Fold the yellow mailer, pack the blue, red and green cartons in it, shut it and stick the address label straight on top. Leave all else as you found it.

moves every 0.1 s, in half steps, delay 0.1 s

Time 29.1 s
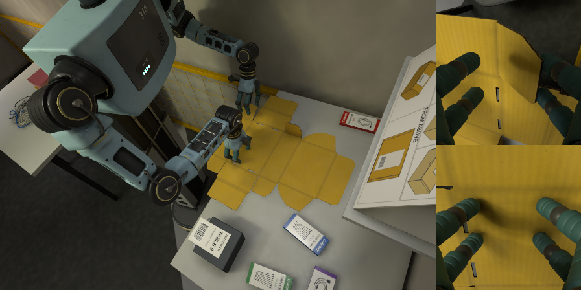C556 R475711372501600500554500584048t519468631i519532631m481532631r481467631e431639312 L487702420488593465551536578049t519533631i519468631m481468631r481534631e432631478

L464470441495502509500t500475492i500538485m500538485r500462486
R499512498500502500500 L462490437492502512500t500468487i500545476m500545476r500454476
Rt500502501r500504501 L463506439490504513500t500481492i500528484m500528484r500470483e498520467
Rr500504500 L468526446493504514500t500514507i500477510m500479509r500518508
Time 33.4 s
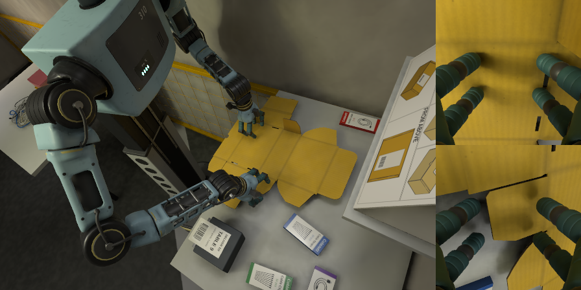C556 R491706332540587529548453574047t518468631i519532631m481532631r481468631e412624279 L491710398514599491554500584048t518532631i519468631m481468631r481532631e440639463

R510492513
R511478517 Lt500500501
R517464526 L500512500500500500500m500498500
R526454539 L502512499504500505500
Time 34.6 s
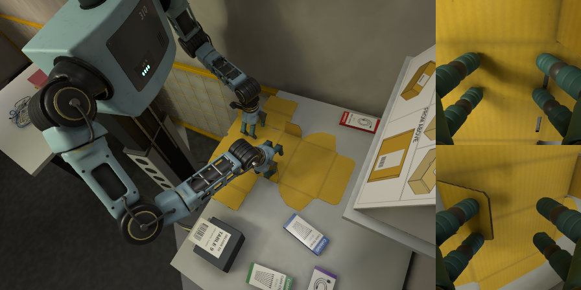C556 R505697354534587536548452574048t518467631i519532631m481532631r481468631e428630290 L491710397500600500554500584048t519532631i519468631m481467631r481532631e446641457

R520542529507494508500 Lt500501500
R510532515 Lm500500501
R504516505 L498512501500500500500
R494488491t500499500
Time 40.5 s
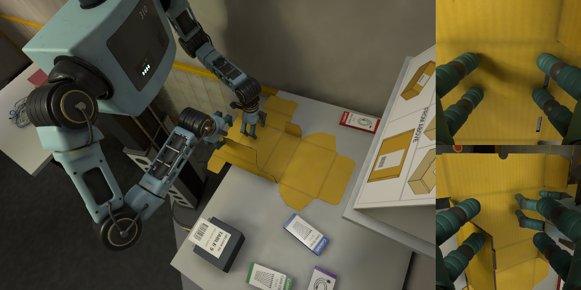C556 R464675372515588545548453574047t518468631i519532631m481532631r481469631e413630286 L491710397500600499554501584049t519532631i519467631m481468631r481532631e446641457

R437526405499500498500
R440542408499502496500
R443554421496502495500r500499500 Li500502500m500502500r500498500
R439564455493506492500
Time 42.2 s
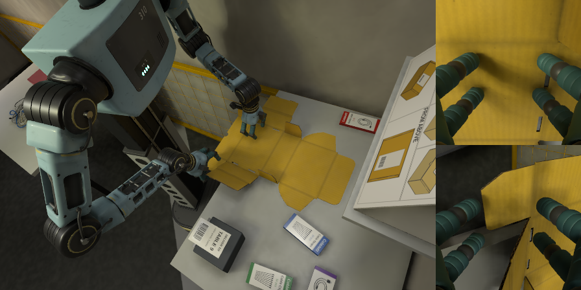C556 R448705359533588535548453574047t518468631i519532631m481532631r481468631e390625283 L491710397500600500554500584049t519532631i519467631m481468631r481532631e446641457

R503540503 Li500504500
R505534507
R510520513498498501500
R514508518 Lr500499500
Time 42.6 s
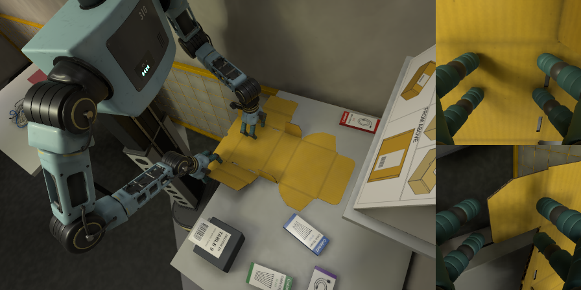C556 R449711359533588535548453574047t518468631i519532631m481532631r481468631e391627286 L491710397500600500554500584049t519532631i519467631m481468631r481532631e446641457

R511500517
R509492512500500500500
R506482509 Li500505500
R506468509
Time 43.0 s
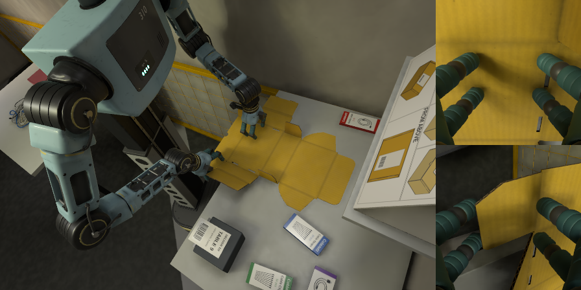C556 R450711362532588534548454575047t518468631i519532631m481532631r481468631e392629288 L491710397500600500554500584049t519532631i519467631m481468631r481532631e446641457

R510452515
R516440524
R524438538 Lt500497500
R532444548r500501500
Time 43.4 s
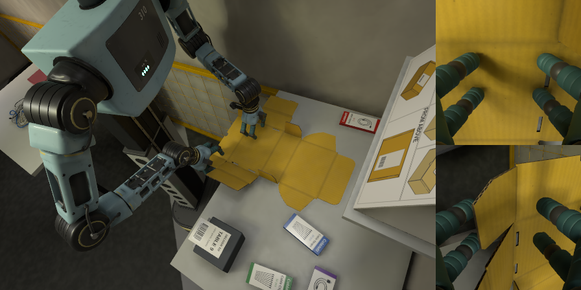C556 R452703364532588534548453575048t518468631i519532631m481532631r481467631e392629287 L491710397500600500554500584049t519532631i519467631m481468631r481532631e446641457

R537458556503500501500t500513498i500480496m500481496r500519496
R541472561503498503500t500525493i500463486m500463487r500537487 Li500505500
R540492564506496504500t500532487i500454475m500454476r500546476 Lr500499501
R539508562506496504500t500519492i500473485m500472485r500529485 Lm500500501
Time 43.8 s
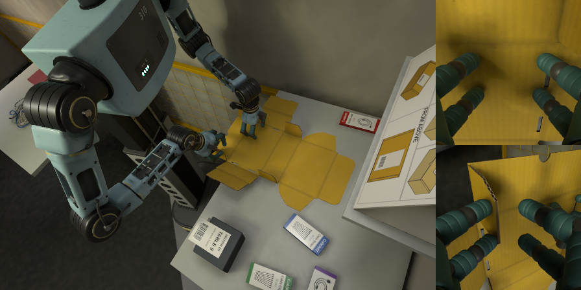C556 R458696374531588536548453574007t518485627i519509625m481509625r481489626e396633293 L491710397500600500554500584049t519532631i519467631m481468631r481532631e446642457

R537528554506496504500t500486507i500523510m500520508r500482508
R533540545505496502500t500488507i500522511m500518508r500484508 Li500506500
R524548534505496502500
R518546523506498504500 Lr500499500
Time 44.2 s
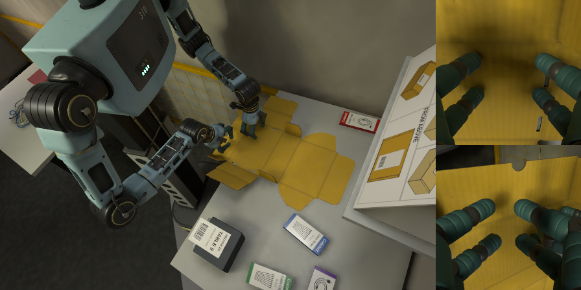C556 R464701383529587539547452574020t518480631i519516629m481517629r481483630e403638301 L491710397500600500554500584046t519531631i519469631m481468631r481532631e446641457

R510538513505498502500t500499500 Li500504500
Rt500497500i500504501m500503501r500497500 Lt500499500
R495488493i500503500r500497500 Li500503500
R487458479t500496500i500505500m500504500r500495500 Lt500500501
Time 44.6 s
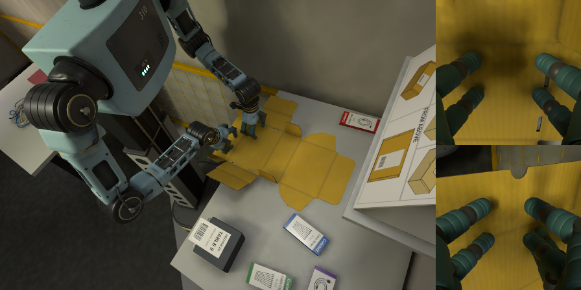C556 R466707386527587542547450573029t518477631i519522631m481523631r481478631e406640304 L491710397500600500554500584046t519531631i519469631m481468631r481532631e446641457

R477444464
R470448452t500496500i500504500m500505500r500496500 Lt500501500
R465464443i500503500r500497500 Li500502500
R463480446496502500500t500504500i500496500m500496500r500504500 Li500501500
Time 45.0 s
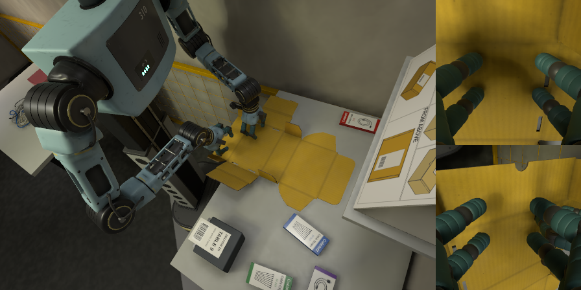C556 R462698379527587542546450573037t518473631i519527631m481527631r481473631e402637298 L491710397500600500554500584045t519531631i519470631m481468631r481532631e446641457

R468500463477506490500t500510498i500487497m500486497r500513497 Lt500501500
R475512486453512478500t500505500i500496500m500495500r500505500e463516543
R480518504436516469500t500510497i500486496m500486496r500514496 Lt500501500i500499500m500499500
R485516510428518466500t500499501i500502501m500503501r500498501 Lr500499500
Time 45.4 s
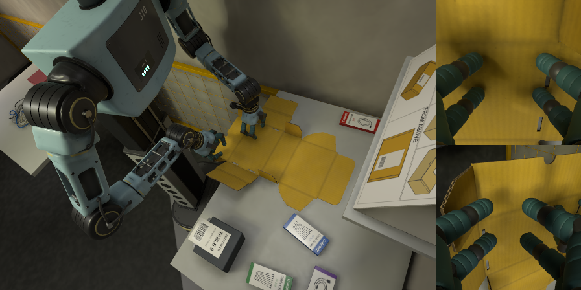C556 R456698373535590526546459579024t518479631i519520630m481519630r481480630e396634295 L491710397500600500554500584045t519531631i519470631m481469631r481532631e446641457

R485516510428520464500i500503501
R485516510427520462500 Lt500502500i500499500
R485518510427520462500t500498500r500496501 Li500498501
R485516510432518464500t500499500 Lt500503501
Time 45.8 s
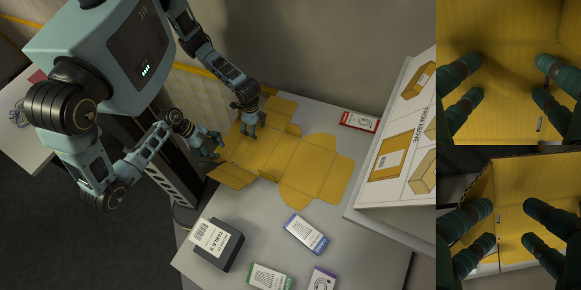C556 R454701373554583484549484586025t518479631i519521631m481521631r481479631e392640312 L491710397500600500554500584045t519531631i519470631m481468631r481532631e446642457

R490510508452512476500r500499500
Li500497501
R501500502492502497500 Lr500501500
R500500500
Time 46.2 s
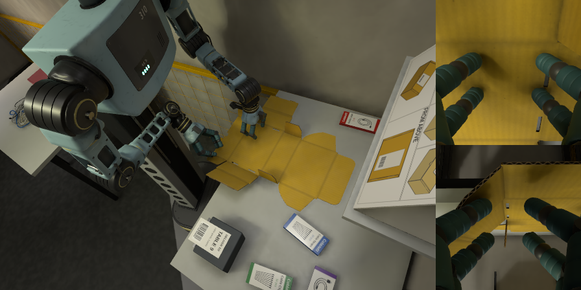C556 R452703374562567460554500584027t518478631i519522631m481522631r481478631e393642327 L491710397500600500554500584046t519531631i519469631m481468631r481531631e446642457

hold
R500502500500500500500t500504500i500496500m500496500r500504500 L499510503i500496500
R500506500496500495500t500507498i500491497m500490497r500510497 L499500503i500496501
R499510498494500491500t500504500i500496500m500496500r500504500 L499486503t500496500i500503500m500505500r500496500
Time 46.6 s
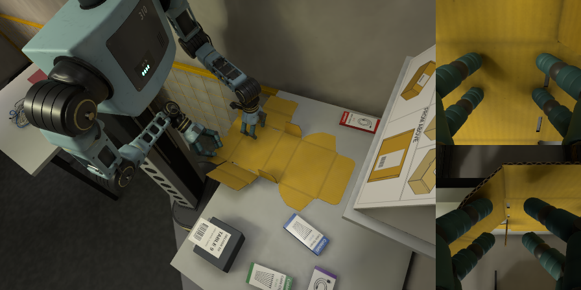C556 R452703374563567459554500584023t518480631i519520631m481520631r481480631e393642328 L491710397500600500554500584046t519531631i519469631m481468631r481532631e446642457

R497508499494500491500t500504500i500497500m500496500r500504500 L499466503t500495500
R497504499t500503501i500498501m500498501r500502501 L499448503i500505500m500505500r500495500
Rt500504500i500497501m500497501r500503501 L498446501t500495500i500505500m500505500r500495500
Rt500504501i500497501m500496501r500504501 L498454501498500501500t500495500i500505500m500505500r500495500
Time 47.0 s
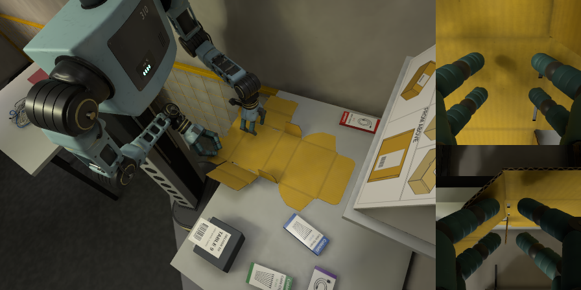C556 R452704374565563458554501584013t518486631i519515630m481515631r481485631e394642329 L491704398500600500554500584039t519527631i519472631m481472631r481528631e446641458

Rt500505500i500496500m500496500r500504500 L499462498491500499500t500495500i500505500m500505500r500495500
Rt500505500i500495500m500495500r500505500 L502468499482502498500t500495500i500505500m500505500r500495500
Rt500506500i500495500m500495500r500505500 L504470499476504499500t500495500i500505500m500505500r500495500e481490529
Rt500505500i500495500m500495500r500505500 L504472500471506498500t500495500i500505500m500505500r500495500e480488531
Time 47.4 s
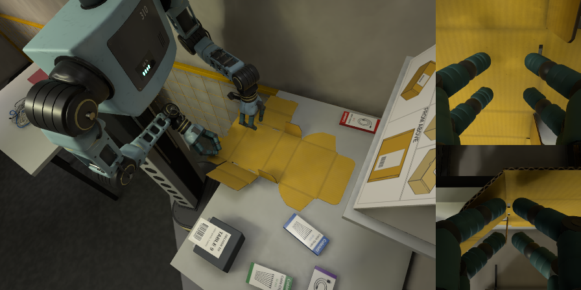C556 R452704373565563458554500584003t518491631i519511631m481510631r481490631e394642329 L492698397501600493555505584027t519521631i519478631m481478631r481522631e445640461

Rt500504500i500495500m500495500r500505500 L504472500471506498500t500495500i500505500m500505500r500495500
R499498498501500502500t500502499i500498499m500498499r500502499 L506474500471506498500t500495500i500505500m500505500r500495500
R506492493510500513500t500510495i500486493m500486493r500514493 L508474499471506498500t500495500i500505500m500505500r500495500
R513486490517500526500t500506498i500493497m500493497r500507497 L511476500471504498500t500495500i500505500m500505500r500495500
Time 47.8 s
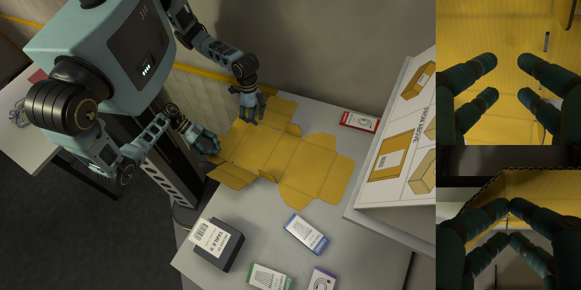C556 R452704374565563458554501584000t518495631i519508631m481507631r481493631e393642329 L493693397501597476558519579015t519515631i519483631m481484631r481516631e442638467

R522480485525500537500t500504499i500495498m500495498r500505498 L514478503471504498500t500495500i500505500m500505500r500495500
R525478482528500545500e506500461 L515480505473504498500t500495500i500505500m500505500r500495500
R532476477535500555500t500503498i500495498 L517482506473506498500t500495500i500505500m500505500r500495500
R539478474539502562500m500496498 L519484505471506498500t500495500i500505500m500505500r500495500
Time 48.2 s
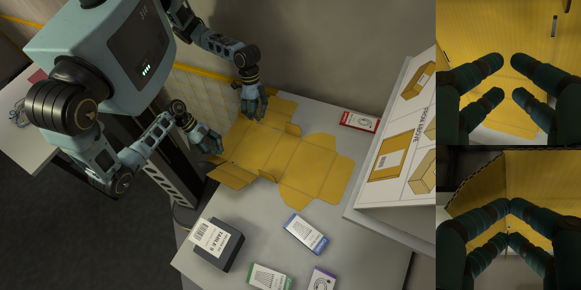C556 R455701371548582469554501584000t518495631i519508631m481506631r481494631e393642323 L495689397501592460560531574004t519509631i519489631m481489631r481511631e440636472

R545480472543500567500r500504498 L522486506471506498500i500505500m500505500r500495500
R548484470545500570500 L523488508471506498500i500505500m500505500r500495500
R548490470547500570500t500503499i500496498 L523488508471504498500t500490495i500515493m500514493r500486493
R548498470544500569500 L523488508471504498500t500486493i500520489m500519490r500481490
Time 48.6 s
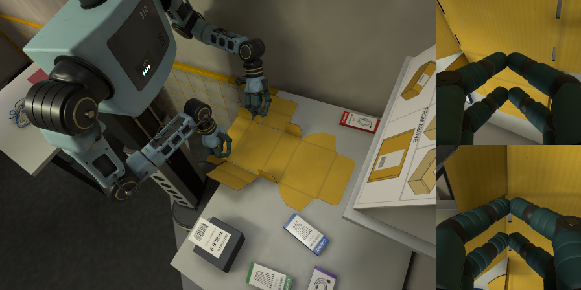C556 R462698367511599492554501584000t518495631i519508631m481506631r481494631e398643320 L499686398500584445563543565000t519506632i519493632m481493632r481507631e440633476

R545504472544500567500 L521488509475504497500t500493497i500509496m500508496r500492496
R543510472543500565500t500502499 L518490508480504497500t500497499i500504498m500504498r500497498
R537514475541502561500 L510500505487502499500m500503498
R534516478537502556500m500496498 L504508500t500497498
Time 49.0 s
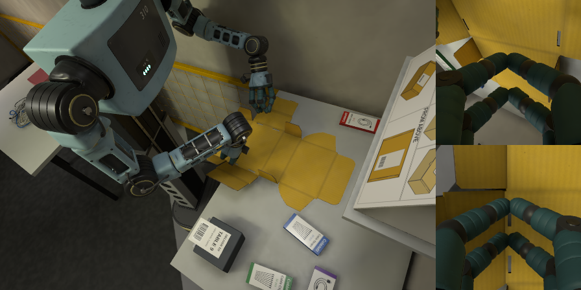C556 R469699362471594517554501584000t518495631i519508631m481506631r481494631e413644322 L503684400499575434565551557000t519505631i519493632m481494631r481506631e440632478

R527516481532502548500r500504498 L499518498497500499500
R522514485525500537500 L497522497
R513512489517500528500 L496524500i500504497
R510508492512500519500 L496522500t500498498e497508488
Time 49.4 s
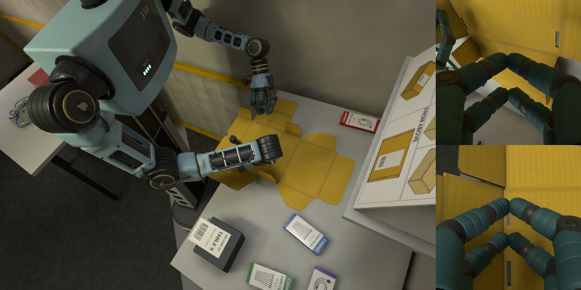C556 R474702360446577534554500584000t518495631i519508631m481506631r481494631e430641324 L503687400499573432565552555000t519505631i519493631m481494631r481506631e440632478

R504506494506500510500 L496516501t500498499i500504498
Rm500497498 L497508499r500497498
Rr500503498
hold
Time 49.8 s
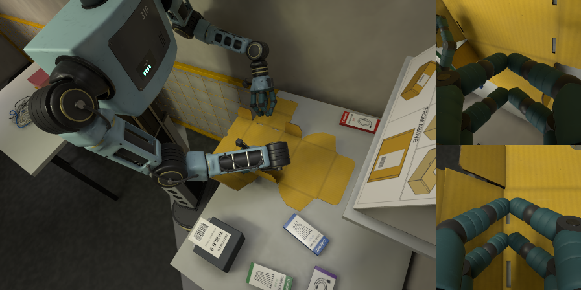C556 R475703359441572537554500584000t518495631i519508631m481507630r481494630e436638325 L503690400499573432565552555000t519505631i519492631m481494631r481507630e440633476

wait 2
Ri500497498
R495498498 L497498499
hold
R495498498 L496498500
hold
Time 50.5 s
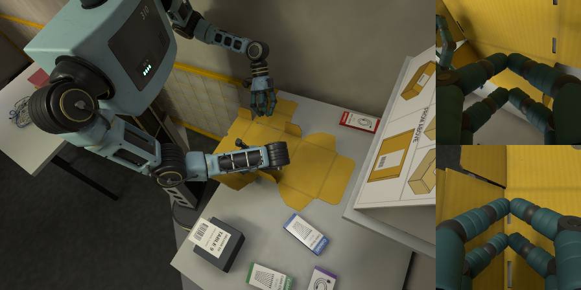C556 R475703359441572537554501584000t518495631i519508630m481506630r481493630e436638325 L503690400499573432565552555000t519505631i519492631m481494631r481507630e440633476

hold
hold
R492482501499504487500t500501499m500497499r500503499 L486504497518498502500t500498499m500503498r500497499
R484464502498506473500t500495500i500502500m500503500r500497500 L474508495533494502500t500504500i500497500m500497500r500503500
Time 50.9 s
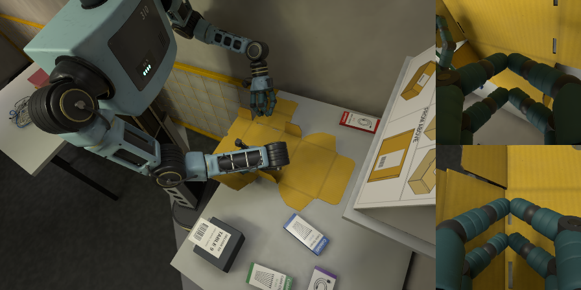C556 R475702359442572537554500584000t518495631i519508630m481506630r481493630e435638325 L503690400499574432565552556000t519505631i519493631m481494630r481507630e440633476

R471450503498508462500t500482501i500515501m500516501r500484501 L467510492546492503500t500518501i500484501m500483501r500516501
R460452503496508458500t500475501i500524501m500525501r500475501 L464512491548490502500t500525501i500475501m500474501r500525501
R450462505496508457500t500477500i500523501m500523501r500477501 L468514489550490502500t500523500i500477500m500477500r500523500e509520464
R442472506498508456500i500514500 L470518490550490502500r500514500e512524454
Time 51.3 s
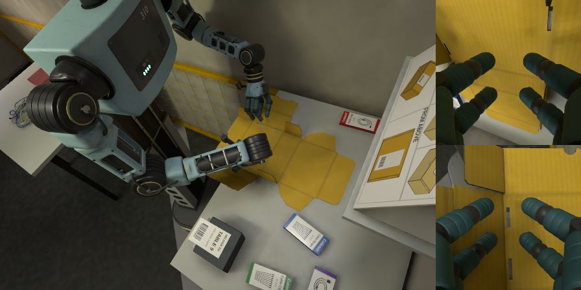C556 R471695359461584538557490582032t518475632i519524632m481523631r481477631e420643322 L497692399500589454561536570033t519525632i519476632m481477632r481523631e440634475

R436480506498508456500 L475520491551492504500t500505499i500494499e515526447
R431486506498508456500t500499500r500498500 L477522490551492504500t500501500m500498500
R429488506496508457500m500501500 L479526491551492504500
R430490508498508456500 L482532492546492501500
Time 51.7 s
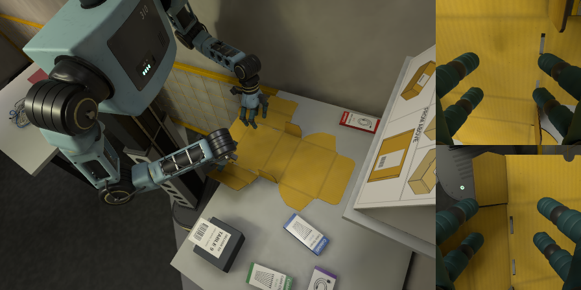C556 R461692360487592537556476579050t518467631i519533631m481533631r481468631e398642317 L493697398500598482557514581050t519533631i519467631m481467631r481532631e442638467

R434494507498508456500t500501500i500499500m500499500 L487544494532494500500t500499500i500501500
R441500504498510456500 L490554495r500499500
R453516501496510457500 L493552498m500501500
R467530498496508457500 L496542501
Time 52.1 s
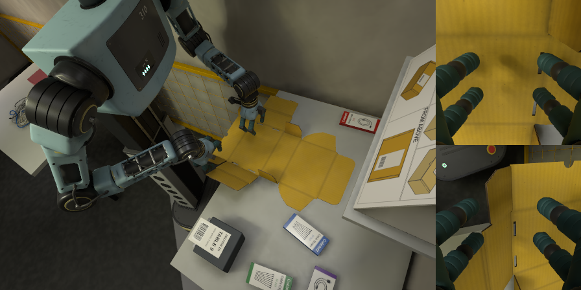C556 R450691361513593535552463577049t518467631i519533631m481532631r481468631e376633312 L491705397500600500554500584049t519533631i519467631m481467631r481532631e446641458

R480540493495506461500 L499530503
R488538492498506468500 L501524502
R493526494498504479500 L500518500
R497514497 L500514500
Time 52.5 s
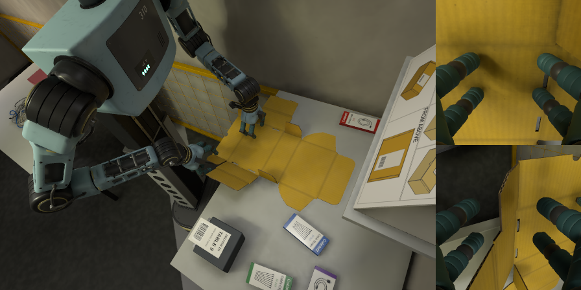C556 R447697360535588533546454576048t518468631i519532631m481532631r481468631e364625309 L491710398500600500554500584049t519532631i519468631m481468631r481532631e446641457

L500510500
hold
Lm500499500
Lt500499500
hold
Lm500499501
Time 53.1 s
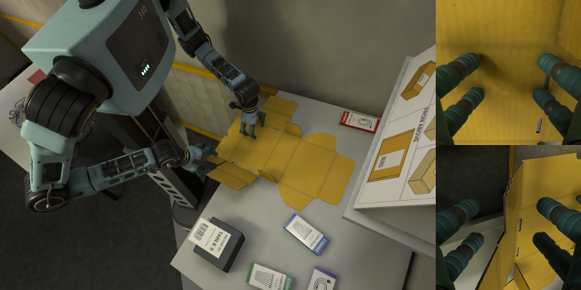C556 R447698360537587532545453576048t518468631i519532631m481532631r481468631e363623310 L491710397500600500554500584049t519533631i519468631m481468631r481532631e446641457

Li500500501
R504500500
hold
R504500500 Lt500498500
hold
Lm500498501
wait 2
Re489498526
Re477494561
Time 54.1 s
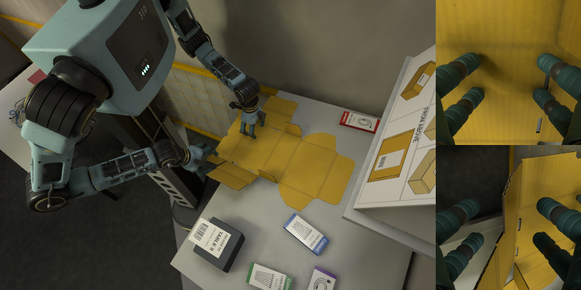C556 R447698360537587532545453576048t518468631i519532631m481532631r481468631e363624310 L491710397500600500554500584048t519532631i519468631m481468631r481532631e446641457

R503498501e468490594
Re470486611
Re478482618
Re488478623 Lm500497500
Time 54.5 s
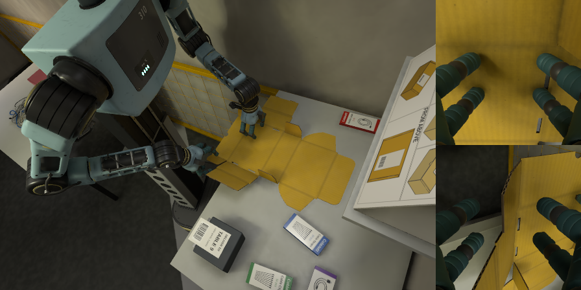C556 R448698360537587532545453576048t518468631i519532631m481532631r481468631e359623322 L491710397500600500554500584048t519532631i519468631m481469631r481532631e446641457

Re498476621 Lr500499500
R501502497e504480591 Li500499500
hold
Lr500499500
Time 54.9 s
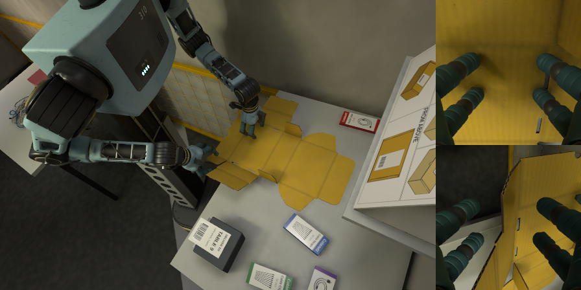C556 R447698360537587532545453576048t518468631i519532631m481532631r481468631e358619342 L491710397500600500554500584048t519532631i519468631m481468631r481532631e446641457

hold
hold
Li500500501
hold
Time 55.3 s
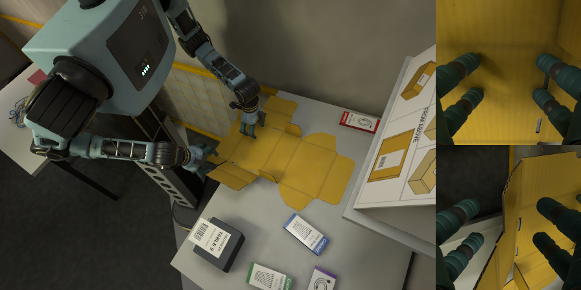C556 R447698360537587532545453576048t518468631i519532631m481532631r481468631e358618344 L491710398500600500554500584048t519532631i519468631m481468631r481532631e446641457

Re504494526 Lm500498501
Re509488546
Re511488549 Lt500500501
Li500500501
hold
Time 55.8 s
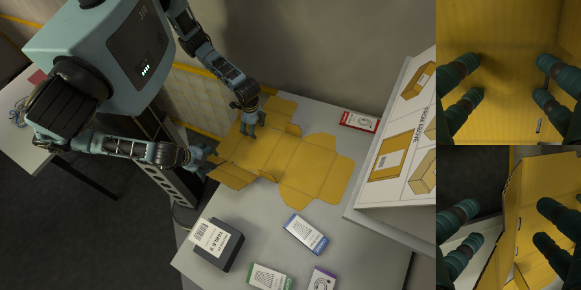C556 R447698360537587532545453576048t518468631i519532631m481532631r481468631e359617350 L491710397500600500554500584048t519532631i519468631m481468631r481532631e446641457

hold
Lr500501500
Re494506474
Re488516436
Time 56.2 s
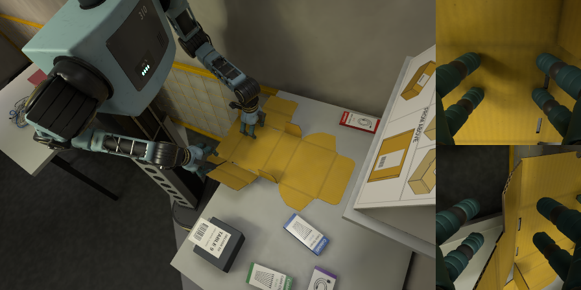C556 R447698360537587532545453576048t518468631i519532631m481532631r481468631e359617351 L491710397500600500554500584048t519532632i519468631m481468631r481531631e446641457

Re485524403 Lt500500499
R500500500e492526387
Re501524383
Re510520384 Li500499500
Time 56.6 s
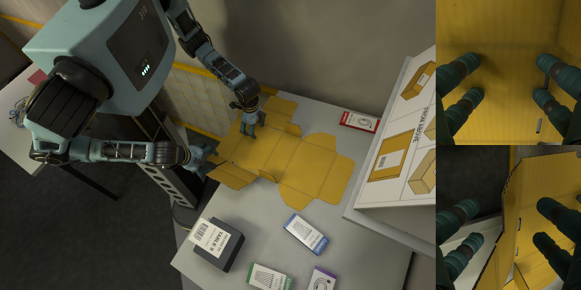C556 R448698360537587531545453576048t518468631i519532631m481532631r481468631e357620338 L491710397500600500554500584047t519532631i519468631m481468631r481532631e446642457

Re517516401 Lm500497500
hold
hold
hold
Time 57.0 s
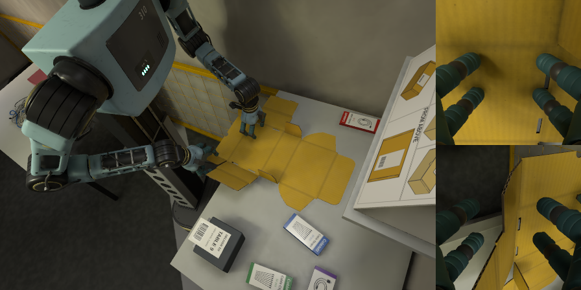C556 R447698360537587531545453576048t518468631i519532631m481532631r481468631e359623321 L491710397500600499554500584047t519532631i519468631m481468631r481532631e446641458

Lt500501501m500496501
hold
Lr500500501
Re506502478
Re515506451
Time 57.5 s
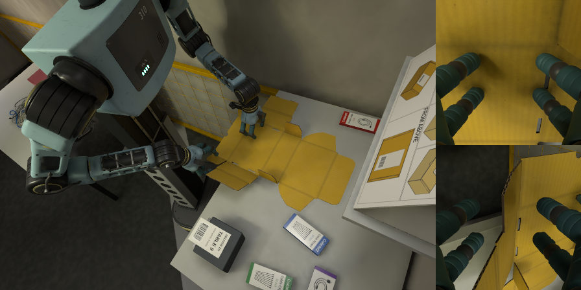C556 R447698360537587532545453576048t518468631i519532631m481532631r481468631e359623320 L491710397500600500554500584047t519531631i519468631m481468631r481532631e446641457

Re526508430
Re530508428
Lt500502500
hold
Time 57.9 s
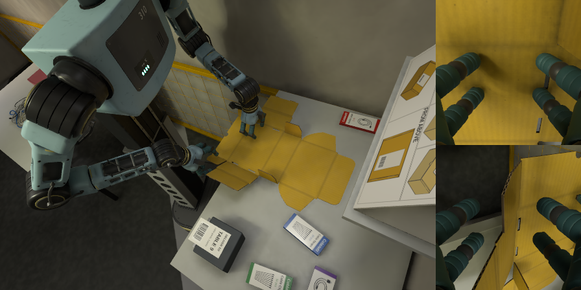C556 R447698360537587531545453576048t518468631i519532631m481532631r481468631e363624311 L491710397500600500554500584047t519531631i519468631m481468631r481532631e446641457

Lr500500499
hold
hold
hold
R507498506502500499500e510504487
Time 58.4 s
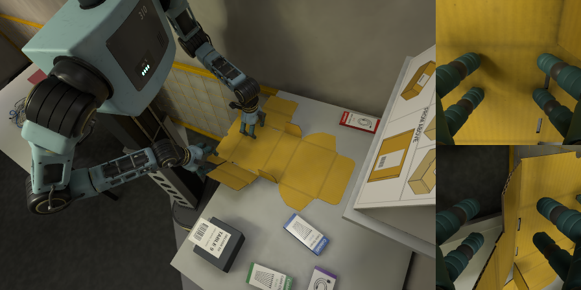C556 R447698360537587532545453576048t518468631i519532631m481532631r481468631e364624308 L491710397500600500554500584048t519532631i519468631m481468631r481532631e446641457

R514490520504498499500e528512472 Lm500495500
R522484534507496495500e549520450
R522480541507494495500e570522432 Lr500500501
R516484535507494495500e589516415
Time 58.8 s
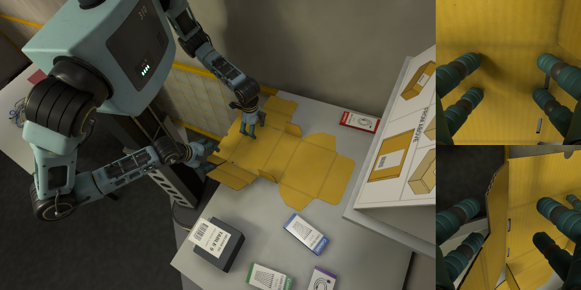C556 R450696364539586534543450575048t518468631i519532631m481532631r481468631e368626305 L491710397500600500554500584048t519532631i519468631m481467631r481532630e446641457

R502494516504496499500e598502405 Lm500497501
R491508493499500503500e598488405
R484518470495502504500e587476414
R481520458494504507500e569472430 Lm500498501
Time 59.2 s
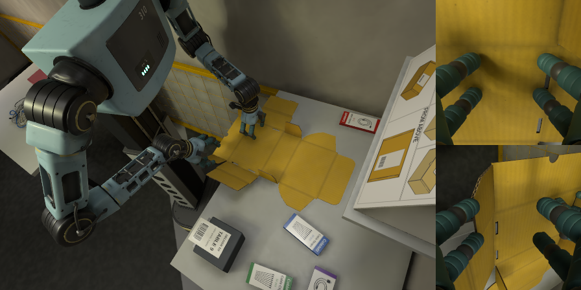C556 R450696366539585535542449575048t518468631i519532631m481532631r481468631e383627290 L491710397500600500554500584048t519533631i519468631m481466631r481532631e446641457

R484516459493504505500e547474449 Lm500499501
R492510473497504503500e528484472 Lt500500501i500498501
hold
Lm500500501r500499500
